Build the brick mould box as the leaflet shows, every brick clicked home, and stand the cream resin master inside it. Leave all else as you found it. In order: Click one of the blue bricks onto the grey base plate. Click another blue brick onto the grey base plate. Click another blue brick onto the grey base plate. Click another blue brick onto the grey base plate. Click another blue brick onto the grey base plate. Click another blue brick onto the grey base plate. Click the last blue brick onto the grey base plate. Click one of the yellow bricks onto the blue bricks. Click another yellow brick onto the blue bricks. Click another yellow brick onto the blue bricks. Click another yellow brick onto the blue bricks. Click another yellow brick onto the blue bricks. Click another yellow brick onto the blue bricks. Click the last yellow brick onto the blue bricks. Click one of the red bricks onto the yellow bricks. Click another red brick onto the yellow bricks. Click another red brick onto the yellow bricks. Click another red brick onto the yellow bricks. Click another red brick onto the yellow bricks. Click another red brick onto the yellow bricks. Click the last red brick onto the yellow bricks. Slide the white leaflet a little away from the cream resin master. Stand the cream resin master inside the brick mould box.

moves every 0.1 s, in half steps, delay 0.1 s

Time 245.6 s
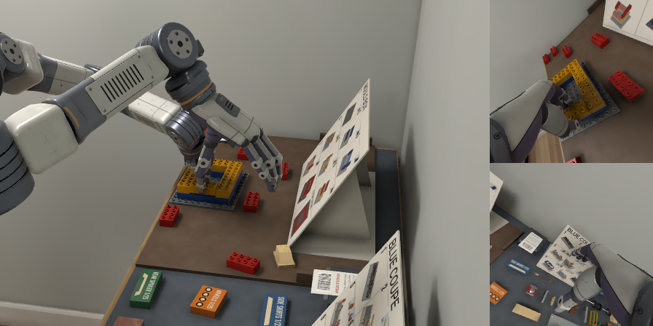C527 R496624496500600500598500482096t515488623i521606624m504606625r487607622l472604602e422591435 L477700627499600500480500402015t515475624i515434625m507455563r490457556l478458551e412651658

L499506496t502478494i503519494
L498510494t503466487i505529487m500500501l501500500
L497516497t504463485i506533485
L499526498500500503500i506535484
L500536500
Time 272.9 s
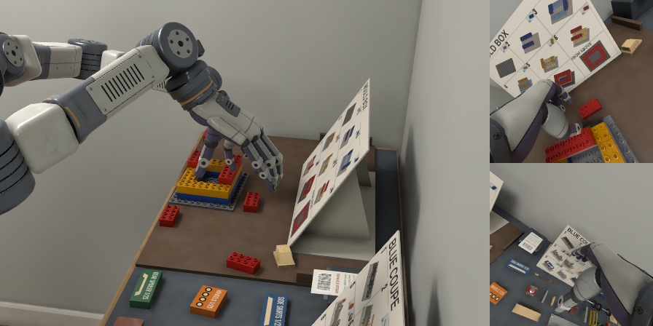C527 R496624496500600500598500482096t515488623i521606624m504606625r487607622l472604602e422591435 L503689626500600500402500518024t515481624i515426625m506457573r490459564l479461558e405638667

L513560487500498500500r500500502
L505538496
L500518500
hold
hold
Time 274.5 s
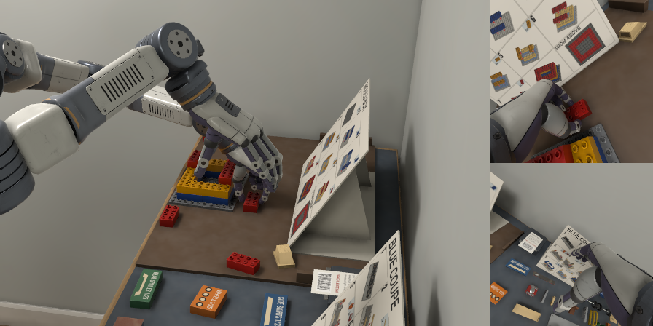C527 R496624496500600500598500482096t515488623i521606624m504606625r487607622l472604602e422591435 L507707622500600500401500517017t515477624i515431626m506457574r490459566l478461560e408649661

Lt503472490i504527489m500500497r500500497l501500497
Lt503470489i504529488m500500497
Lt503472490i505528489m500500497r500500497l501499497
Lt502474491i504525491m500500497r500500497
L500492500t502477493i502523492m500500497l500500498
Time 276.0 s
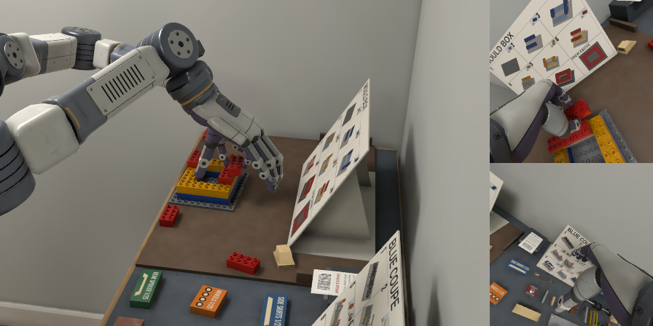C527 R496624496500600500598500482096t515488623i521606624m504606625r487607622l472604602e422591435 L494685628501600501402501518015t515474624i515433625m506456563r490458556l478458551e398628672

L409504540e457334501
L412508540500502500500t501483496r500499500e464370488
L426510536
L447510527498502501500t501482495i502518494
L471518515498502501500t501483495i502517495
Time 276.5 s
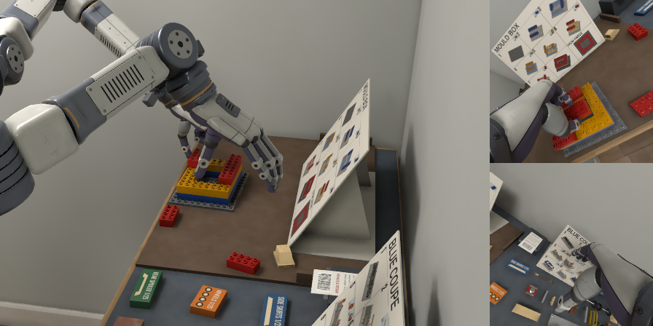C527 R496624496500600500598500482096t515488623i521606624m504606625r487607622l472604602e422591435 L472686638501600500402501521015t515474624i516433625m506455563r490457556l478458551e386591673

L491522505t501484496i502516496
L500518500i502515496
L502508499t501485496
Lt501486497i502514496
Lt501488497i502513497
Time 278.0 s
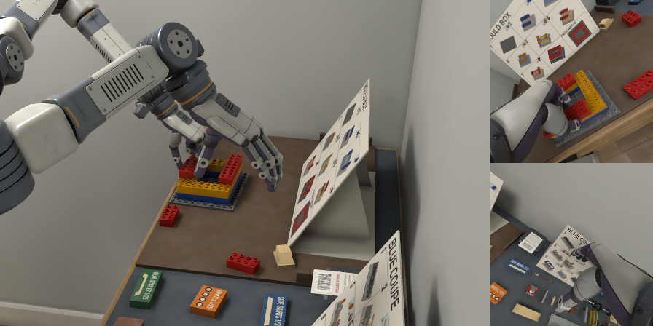C527 R496624496500600500598500482096t515488623i521606624m504606625r487607622l472604602e422591435 L468695641500600500403500522015t515474624i515434625m506455563r490457556l478458551e386595674

L498504504t501482495i502516495
L494506505t502472491i504524491m500500501l500500501
L497512503t503465486i506532486
L500520500t503465486i506533485
L498530501i506534485
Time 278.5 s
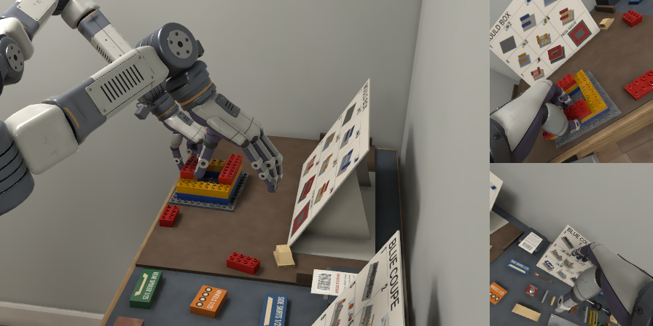C527 R496624496500600500598500482096t515488623i521606624m504606625r487607622l472604602e422591435 L468696641501600500403501522014t515474624i515434625m506455563r490457556l478458551e386596674

L498536501500500503500t504465486m500500499l501500500
Li506534485
hold
hold
hold
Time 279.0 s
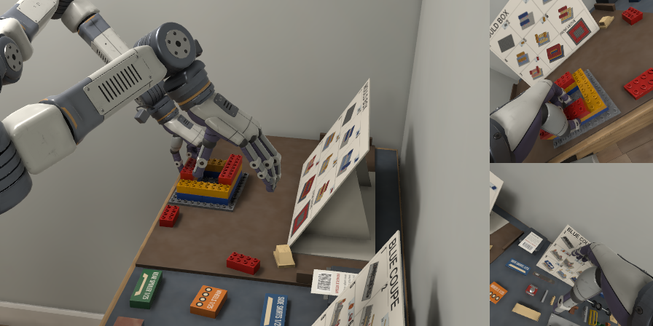C527 R496624496500600500598500482096t515488623i521606624m504606625r487607622l472604602e422591435 L468698641501600500403501522014t514473624i515434625m506455562r490457556l478458551e387598675

L500518503t504473490i505526490
L500512503t501490498i501509498
L498506501t500501500i499499500
L499496498t499503500i499497500
L498472501t499505500i499496500
L499450498t500503500i500498500m500501503r500501502l500501501
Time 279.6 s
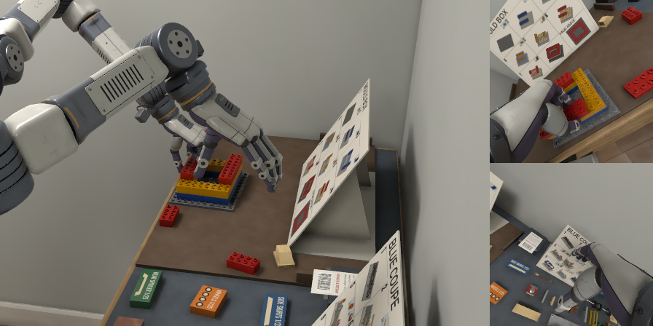C527 R496624496500600500598500482096t515488623i521606624m504606625r487607622l472604602e422591435 L468697641500600500403500522017t515475624i515431625m506455562r490457556l478458551e387597675

L494450479t500507500i499493500m500501505r500502503
L488466456500498500500i500495500m500500506r500501503l500502505
L482482435500496500500m500500506r500502506l500501504
L477490421500496500500t501501500m500500506r500501505
L475496415500496500500m500500505r500500504l501500502
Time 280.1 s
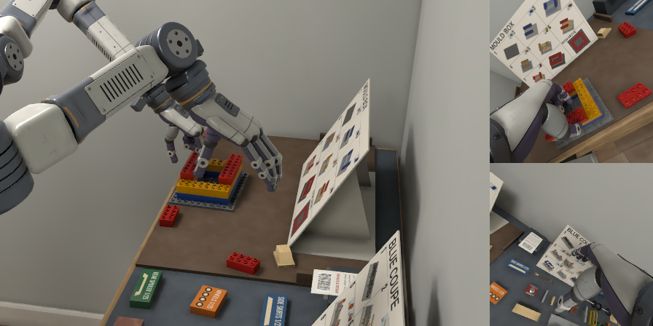C527 R496624496500600500598500482096t515488623i521606624m504606625r487607622l472604602e422591435 L466688633500600500402500521027t514483624i515424625m506456569r490459560l478460555e384593674

L475502415r500500502
L477514413500496500500m500500502r500500502l500500502
L477528416l500500502
L479546429500498500500r500500502
L484554448500498500500
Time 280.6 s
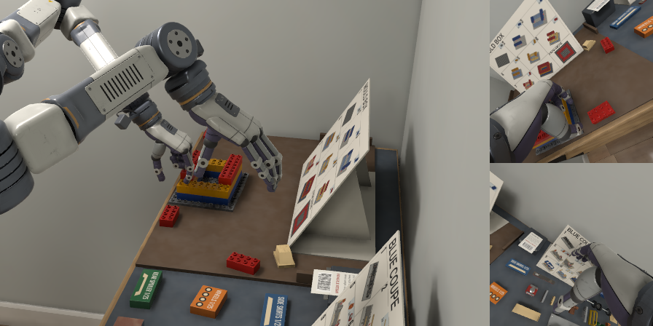C527 R496624496500600500598500482096t515488623i521606624m504606625r487607622l472604602e422591435 L460690612500600500402500518027t515483624i515424625m506456574r490459565l478460558e389607676

L493548472l501500501
L498534491
L498518501
L498506501
hold
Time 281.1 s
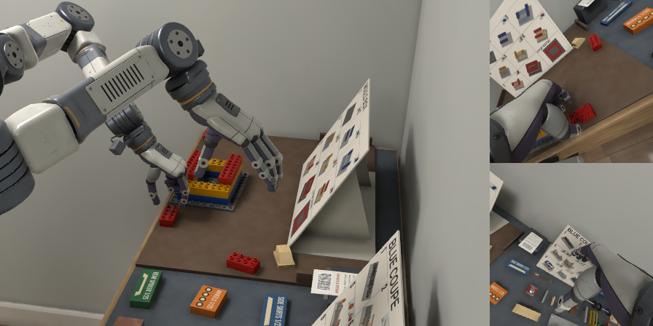C527 R496624496500600500598500482096t515488623i521606624m504606625r487607622l472604602e422591435 L458700605500600500401500517027t515483624i515424625m506456574r490459566l479460559e393619675

hold
L502512499
L502526499501500502500
L500534500
L500532500t500495500i500504500
L498522501
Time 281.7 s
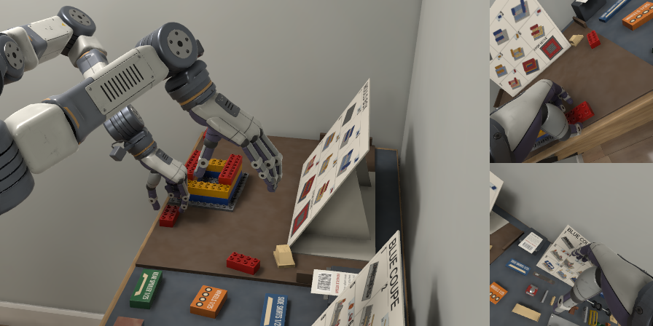C527 R496624496500600500598500482096t515488623i521606624m504606625r487607622l472604602e422591435 L459704605500600500401500517027t515483624i515424625m506456574r490459566l479460559e394622674

L500512500i500504500
L500504500t500496500i500504500
Li500504500
Lt500497500i500504500
Lt500497500i500504500
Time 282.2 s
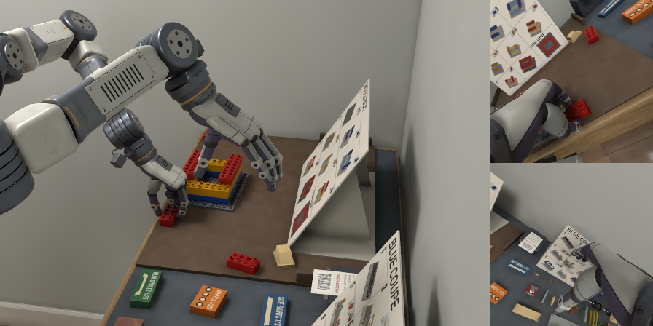C527 R496624496500600500598500482096t515488623i521606624m504606625r487607622l472604602e422591435 L458707605500600501401499517018t515477624i515430625m506456574r490459566l479460559e395624674

Lt500494499i501506499
Lt502481495i503519494m500500497r500500497l500500498
Lt503469489i505530488
L500494500t503469488i505530487m500500497l500500497
L500468500t503468488i505530488m500500497r500500497
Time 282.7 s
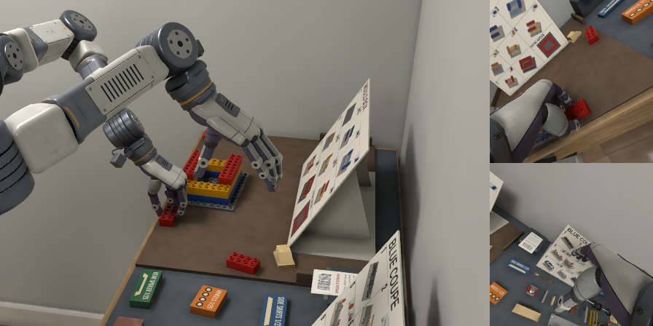C527 R496624496500600500598500482096t515488623i521606624m504606625r487607622l472604602e422591435 L458707605500600501401499517014t515474624i515433625m506456572r490459564l479460557e395624674

L501438502t503470489m500500497r500500497l501500498
L506430511500492500500t502473490i505527490m500500497l501499498
L510438522500480500500t502476492i504524492m500500497r500500497l501499498
L516438533498470501500t501480494i503520494m500500497l500500498
L523434541498466501500t501484495i503517495m500500497r500500497l500500498
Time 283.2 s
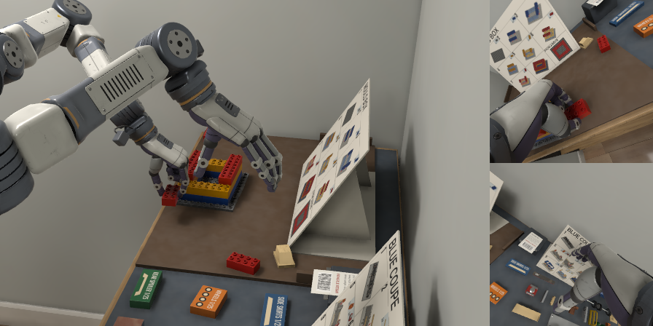C527 R496624496500600500598500482096t515488623i521606624m504606625r487607622l472604602e422591435 L460693608500600500400500508013t515473624i515433625m507456567r490459560l479460554e393616675

L523450545500462500500t501487496i503515496m500500497l500500498
L523474548500460500500t500489497i502513497r500499498
L523490548500460500500t501487497i502515496m500499498l500499499
L526494548500462500500t501481495i502520494r499499499
L525496547500462500500t502479494r499499499l500499499
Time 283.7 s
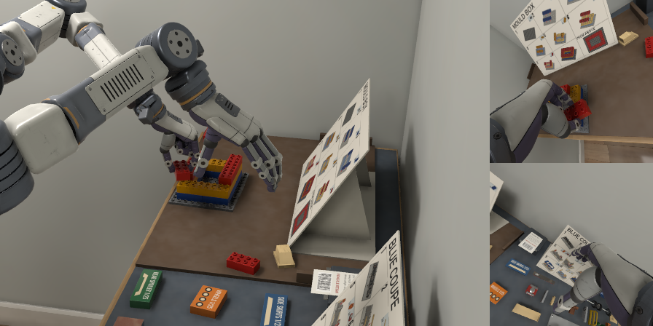C527 R496624496500600500598500482096t515488623i521606624m504606625r487607622l472604602e422591435 L465684619500600499403499475015t515474624i515433625m507456563r490459557l479459552e390611675

L525496547500460500500i503520494l500499499
L525498547503460500500t502480494r500499499
L525498547503460500500
L523500548500460500500t502482495i503518494r500499499
L523500548500460500500i502517495
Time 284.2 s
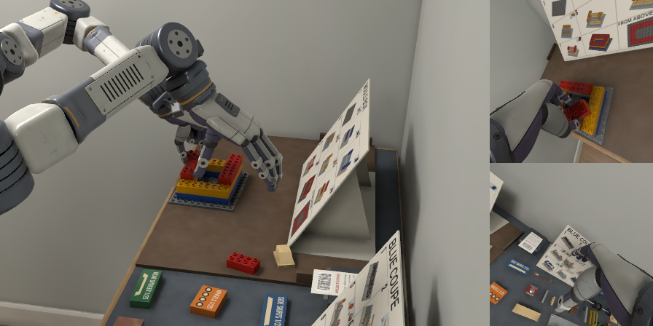C527 R496624496500600500598500482096t515488623i521606624m504606625r487607622l472604602e422591435 L471683632500600500418500443014t515474624i515433625m507455563r490458556l478458551e393615675

L525502547500460500500t501483496
L525504547500462500500
L525504547500462500500
L525504547501460502500t501483496i503516496
L525506547503460500500t501485496i502515496
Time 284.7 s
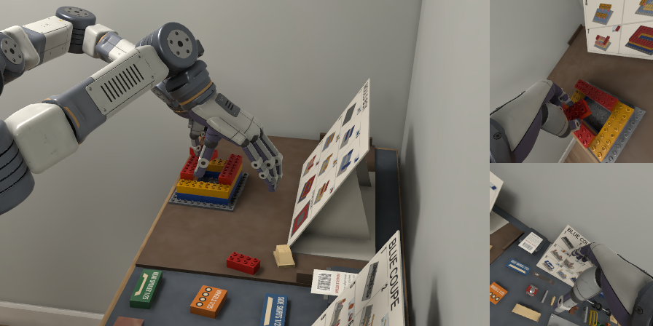C527 R496624496500600500598500482096t515488623i521606624m504606625r487607622l472604602e422591435 L477684644500600499442499418015t515474624i515433625m507455563r490457556l478458551e396620674

L523508545502462499500i502514496
L522510544500464500500t501487497i502513497
L520508541500466500500t501489497i502512497
L516508533500472500500i502511497
L513508526502478499500t501490498
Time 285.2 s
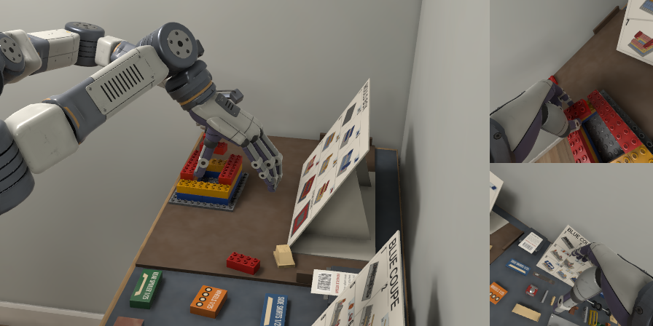C527 R496624496500600500598500482096t515488623i521606624m504606625r487607622l472604602e422591435 L483686655500600499471499404015t515474624i515433625m507455563r490457556l478458551e402628671

L507514515
L502520506501496502500t501486497i502514497
L498516501t501483496i502515496
L500506500500500500500
Lt501486496i502514496
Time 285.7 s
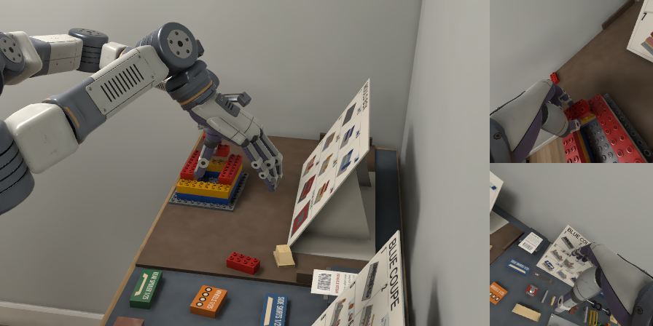C527 R496624496500600500598500482096t515488623i521606624m504606625r487607622l472604602e422591435 L484689658499600499478499402015t515474624i515433625m507455563r490457556l478458551e404632669

Lt501488497i502512497
Lt501490498i502510498
L500502500499498493500t501491498i501509498
L500502500499498483500
L498506501498498481500t501492498i501508498
L498508501498500488500i501508498
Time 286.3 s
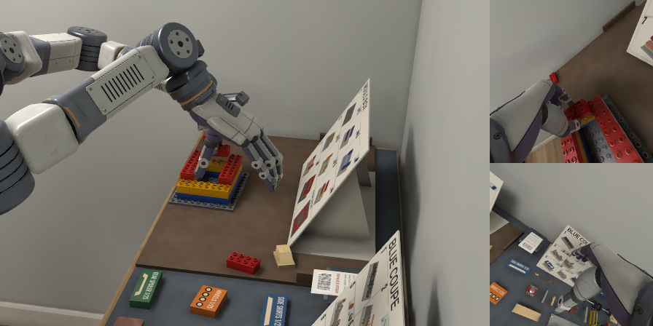C527 R496624496500600500598500482096t515488623i521606624m504606625r487607622l472604602e422591435 L484690658505600499479500402015t515474624i515433626m507455563r490457556l478458551e402630670

L497510500499500496500
L496504501t501490498i501509498
L496502501500498503500t501488497i502512497
L498500501502498506500t501487497i502513497
L500504500503498510500
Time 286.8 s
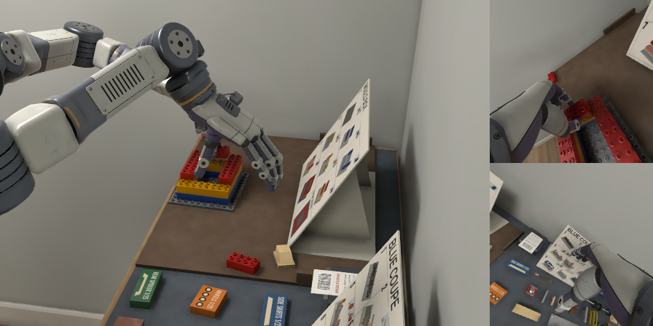C527 R496624496500600500598500482096t515488623i521606624m504606625r487607622l472604602e422591435 L484691658510600499480501402015t515475624i515433626m507455563r490457556l478458551e401629671

L503506500504500515500
L504512499501500514500
L503514500502500509500
L500512500t501488498i501511497
hold
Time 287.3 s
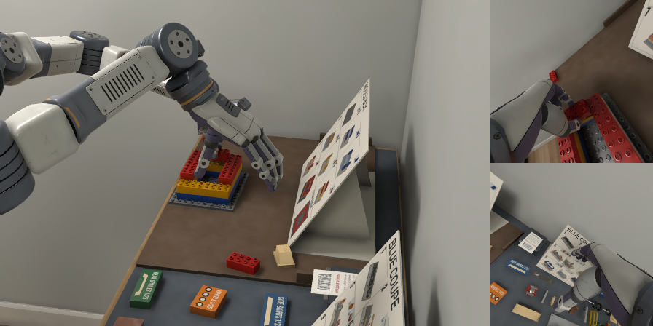C527 R496624496500600500598500482096t515488623i521606624m504606625r487607622l472604602e422591435 L484693658500600501480501402015t515474624i516433626m507455563r490457556l478458551e404633669

hold
Lt501490497i501510497
Lt500492498i500508498
Lt500494498i500506498r500500501
L499502498497500500500t501491498i501508498m500500501l500501501
L497504497t501486497i502513497
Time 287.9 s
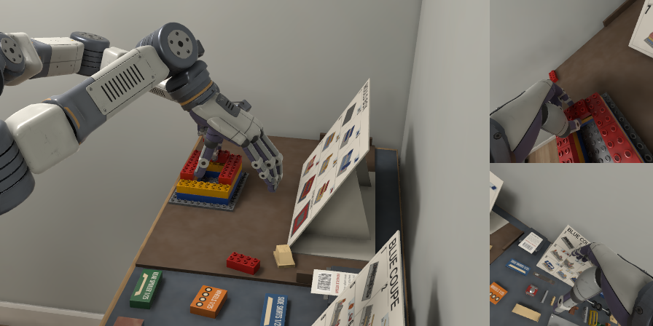C527 R496624496500600500598500482096t515488623i521606624m504606625r487607622l472604602e422591435 L484694658500600501480501402016t515475624i515433625m507455563r490457556l478458551e404634669

L499508498498500501500t502482495i503518495
L498510501t502479494i503520494r500500499
L502510509t502480495m500500499l500499499
L503506513t501481495i502518495
L501506507t501482495i502517495
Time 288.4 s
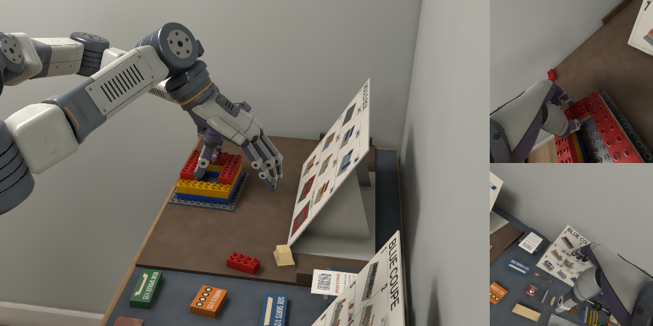C527 R496624496500600500598500482096t515488623i521606624m504606625r487607622l472604602e422591435 L484695658500600500480500402015t516474624i516433625m507455564r490457556l478459551e404634669

L497508497t502478493i503519494l501500500
L497512497t503467487i505529488
L499518498t504464485i506533485
L498528501t504464485i506534484
L498538501
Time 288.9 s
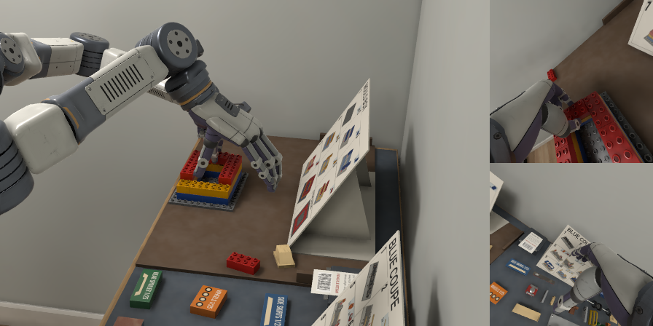C527 R496624496500600500598500482096t515488623i521606624m504606625r487607622l472604602e422591435 L484696658500600500480500402014t515473624i515434625m507455563r490457556l478458551e404634668

L498538501
L498532501
hold
hold
L498520501t503472490i505526490e503496500
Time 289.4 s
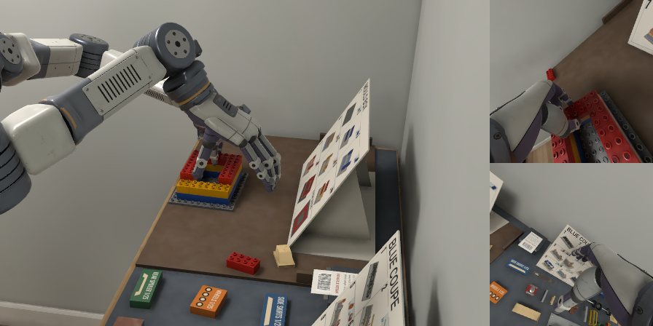C527 R495624496500600500598500482096t515488623i521606624m504606625r487607622l472604602e422591435 L484697658501600500480500402014t515474624i515434625m507455563r490457556l478458551e404635668

L498512501t501490498i502509498
L498506501t500501500i500499500
L500498500t499503500i498497500
L500476500498500501500t499505500i498496500
L500452503500502500500t499509500i499491500m500501505r500500503l500502504
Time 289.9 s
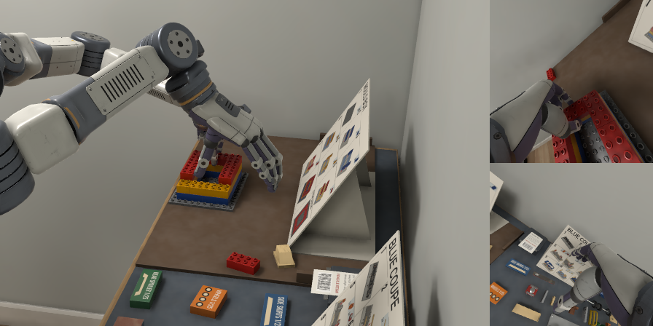C527 R496624496500600500598500482096t515488623i521606624m504606625r487607622l472604602e422591435 L484697658499600500480500402018t516476624i516431625m507455563r490457556l478458551e405634669

L500452513500510500500m500502507r500501504l500501503
L497470525500518500500t499504500i500495500m500501509r500502507l501502506
L497484538500528500500i500499500r500501504l500501503
L496490547500534500500t500499500m500499504r500499504l500500503
L494492551499538498500r500500502l500500502
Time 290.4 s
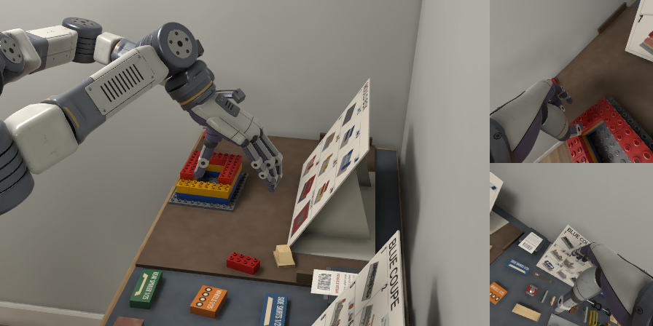C527 R496624496500600500598500482096t515488623i521606624m504606625r487607622l472604602e422591435 L483688664499600500466500406028t515484624i515423625m507457572r490459562l478460556e400626672

L496490552499538498500m500500502r500500502
L496490552500540500500
L496494552500540500500r500501501l501500501
L496502552499540498500r500501501
L496508552499540498500r500501501
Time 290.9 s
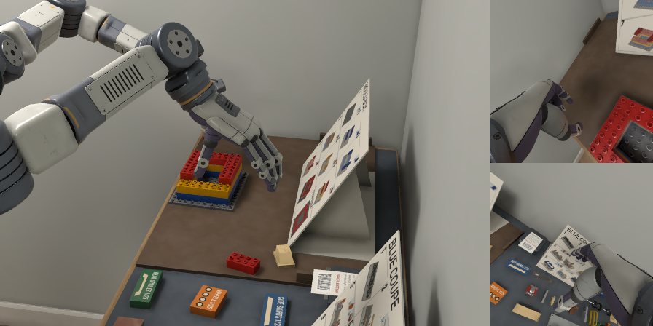C527 R496624496500600500598500482096t515488623i521606624m504606625r487607622l472604602e422591435 L482686677499600500436499423028t515483624i515423625m507457574r490459565l479460558e390610675

L495510555500540500500r500500501l500501501
L494510553500540500500
L496508552500538497500
L497510551500538497500
L496510552500538500500
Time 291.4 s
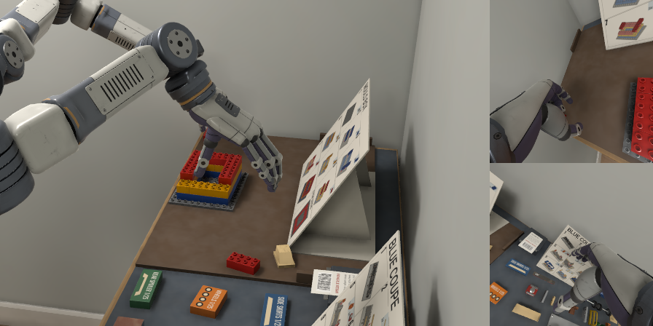C527 R496624496500600500598500482096t515488623i521606624m504606625r487607622l472604602e422591435 L480689690499600499414499450028t515483624i515423625m507457574r490460566l479461560e386602675

L496510549500538500500
L496512549500536500500
L498514548502536499500
L496516547502536499500
L496518547500538500500
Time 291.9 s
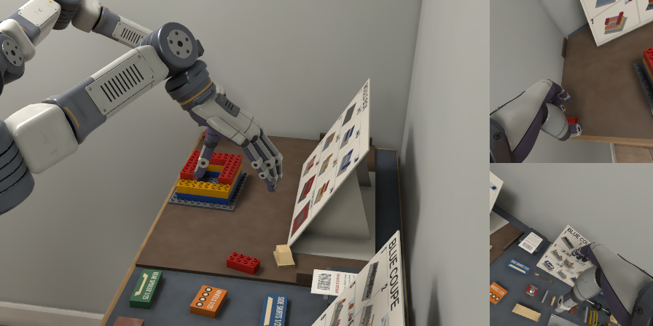C527 R496624496500600500598500482096t515488623i521606624m504606625r487607622l472604602e422591435 L479692703499600500402499479028t515483624i515423625m507457574r490460566l479461560e387605676

L498518548500538500500
L498518548500538500500
L497516541502534499500
L498512532502528499500
L498514522500518500500
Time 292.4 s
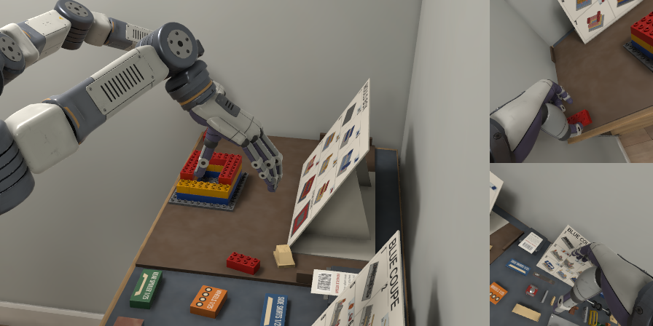C527 R496624496500600500598500482096t515488623i521606624m504606625r487607622l472604602e422591435 L478696715500600500401500510028t515483624i515423625m507457574r490460566l479461560e393617675

L499520511
L500520503
hold
hold
hold
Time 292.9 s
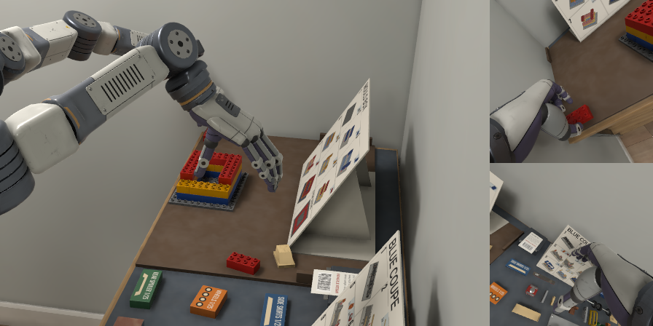C527 R496624496500600500598500482096t515488623i521606624m504606625r487607622l472604602e422591435 L478700717500600500401500515028t515483624i515423625m507457574r490460566l479461560e398624673

L499514498502500499500
L499528498
L500536497
L502532499t500494500i500506500
L500522500t500496500i500503500
L500512500t501485498i502514498m500500498r500500498l500499498
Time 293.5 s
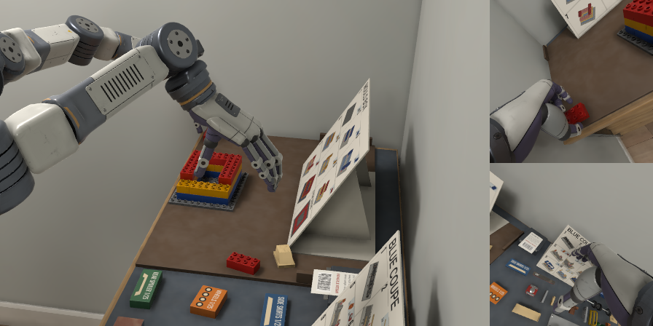C527 R496624496500600500598500482096t515488623i521606624m504606625r487607622l472604602e422591435 L478706716500600500401500515026t515482624i515424625m507457574r490460566l479461560e400627672

L498504501t500496500i500505500m499500500r499500500l500499500
Lt500497500
Lt500494499i500506499
L500500500t502480494i503520493m500500497r500500498l501500498
Lt503468488i505532487r501500497
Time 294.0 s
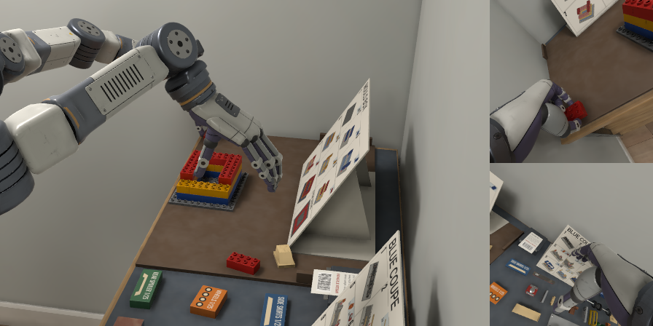C527 R496624496500600500598500482096t515488623i521606624m504606625r487607622l472604602e422591435 L478707716500600500401500516015t515474624i515431625m506457574r489460566l478460559e400628671

Lt503468487i505532486
Lt503467487i504532486m500500497r500500497l501500498
L500494500t505467487m500500497r500500497l501500498
L500466500t506468487m500500497l500500498
L500438497500498500500t507470488i502530487m500500497r500500497l500500498
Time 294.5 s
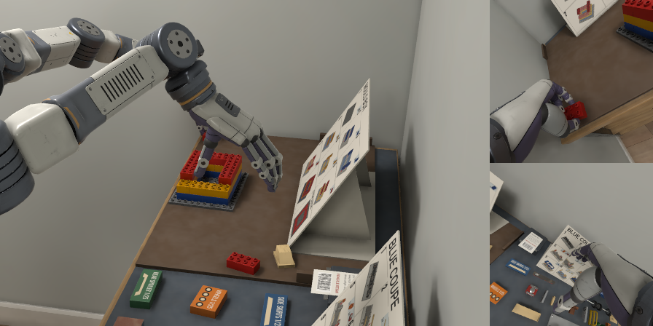C527 R496624496500600500598500482096t515488623i521606624m504606625r487607622l472604602e422591435 L478707716500600500401500516012t513472624i519433625m506457569r490460561l479460556e400628672

L499438483500490500500t507473490i501528490m500500497l500500498
L497458461500482500500t506475491i502525491m500500497r500499497l500499498
L494472441500472500500t503477493i504522493m500500497l500499498
L492472429500466500500t501481494i503519494m500499498r500499498l500499498
L491472428499466498500t500484495i501516495l500499498
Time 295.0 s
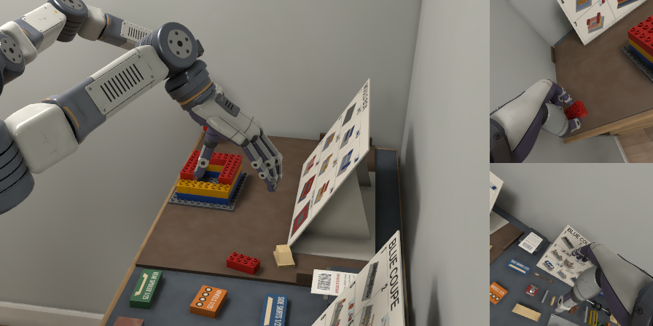C527 R496624496500600500598500482096t515488623i521606624m504606625r487607622l472604602e422591435 L477695708500600501400500501013t517473624i516432625m506457564r490459558l479459553e390613675

L495472430497466500500t500485496i501515496m500499499r499499499
L497478438497470500500t500486496m500499499r499499499l500499499
L498484450497478500500t501482495i503518495
L497486464500482500500t501481494i503519494r500499499
L498486468500482500500t501479494i504521494e537434473
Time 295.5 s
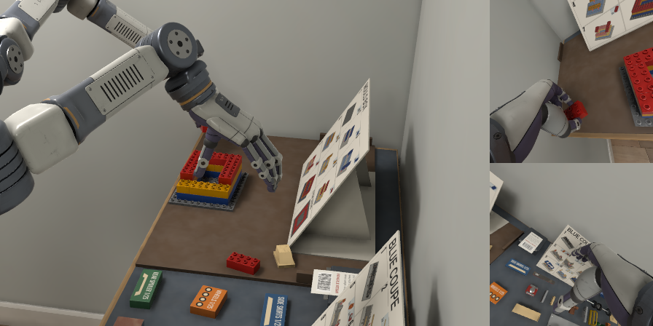C527 R496624496500600500598500482096t515488623i521606624m504606625r487607622l472604602e422591435 L476689693500600500403500476014t517473624i515433625m506455563r490458556l478458551e387594674

L498488466498484501500t501478493i504521493e545434467
L496490457496482501500i504522493e522460480
L496488450498478501500e489490499
L497484448499474498500e467514513
L495486445500470500500t502477493i502523492e468520515
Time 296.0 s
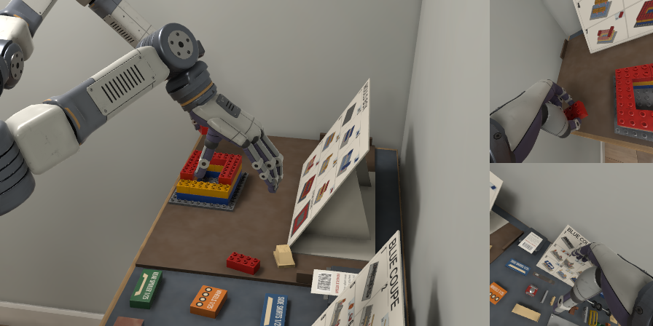C527 R496624496500600500598500482096t515488623i521606624m504606625r487607622l472604602e422591435 L475685683499600500408499461014t516473624i517433625m506455563r490457556l478458551e392582669

L493490434500466500500e478526515
L494494423500462500500t502478493i502522492e493534513
L496498418500460500500e506544513
L493502418500460500500t502480494i502520493
L492504419501460502500i502519494
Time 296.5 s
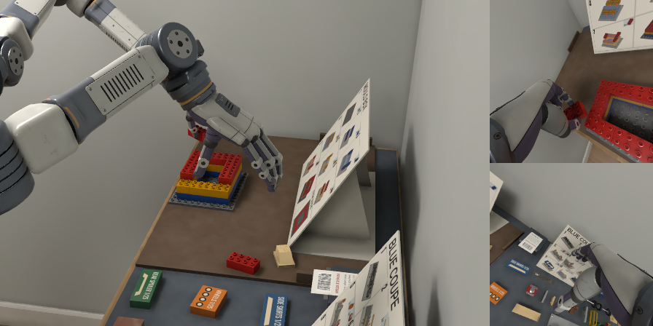C527 R496624496500600500598500482096t515488623i521606624m504606625r487607622l472604602e422591435 L474683664500600500425500434014t516473624i516433625m506455563r490457556l478458551e388590672

L492506422501462502500t501481494
L493506421498460501500
L492506422498460501500
L492508422501460502500t501482495i503518495
L493510421501462502500
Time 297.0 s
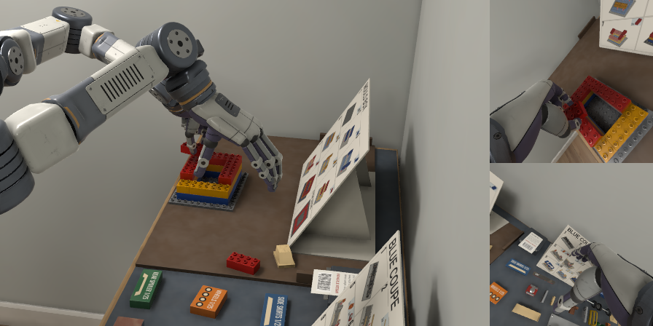C527 R496624496500600500598500482096t515488623i521606624m504606625r487607622l472604602e422591435 L473684644501600499452500412014t516473624i515433625m506455563r490457556l478458551e394621674

L493510424501464502500e562610443
L495508433500470503500t501483495i503517494e566538457
L496508444501474502500e567478477
L497510467500482500500e548460490
L497518487t501478493i502521493e520478497
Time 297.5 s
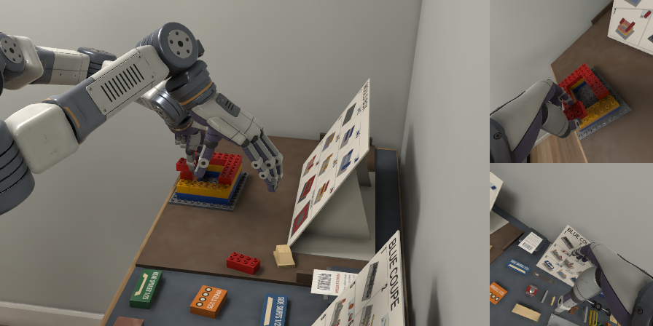C527 R496624496500600500598500482096t515488623i521606624m504606625r487607622l472604602e422591435 L472687627500600501477501403014t516474624i516433625m506455563r490457556l478458551e409642664

L499520498498498501500t502473491i503526491e504496499
Lt503471490i504528490
Li505528489
L500500500t503473491i503527490
hold
